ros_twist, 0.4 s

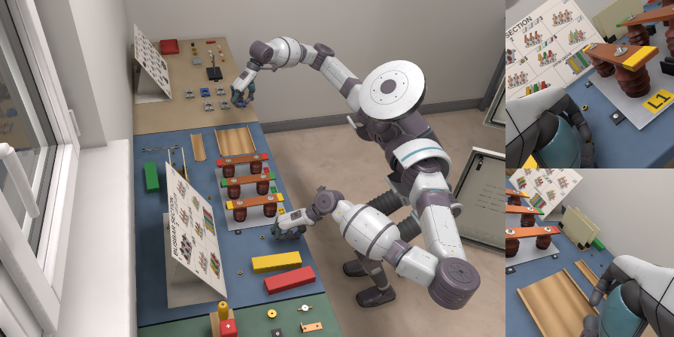R 658 -417 161, 0 0 -100, 91 41 0, 7, tips 24 39 133, 26 77 135, 9 54 93. L 629 265 2, 8 0 -100, -99 13 -8, 0, tips 24 -44 134, 27 -71 136, 9 -54 93. Base. Camera 988 1241 1262, -17 -73 -66, -98 21 2

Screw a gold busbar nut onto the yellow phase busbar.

right_twist: {linear: {x: 0.000, y: 0.000, z: 0.000}, angular: {x: 0.00, y: 0.00, z: 0.00}}
right_gripper: {position: 0.007}
right_thumb: {thumb_x: 0.000, thumb_y: 0.000, thumb_z: 0.000}
right_index: {index_x: 0.000, index_y: 0.000, index_z: 0.000}
right_middle: {middle_x: 0.000, middle_y: 0.000, middle_z: 0.000}
left_twist: {linear: {x: 0.000, y: 0.000, z: 0.006}, angular: {x: 0.00, y: 0.00, z: 0.00}}
left_gripper: {position: 0.000}
left_thumb: {thumb_x: 0.002, thumb_y: -0.006, thumb_z: -0.005}
left_index: {index_x: 0.001, index_y: 0.005, index_z: -0.005}
left_middle: {middle_x: 0.000, middle_y: 0.003, middle_z: -0.010}
cmd_vel: {linear: {x: 0.000, y: 0.000}, angular: {z: 0.000}}
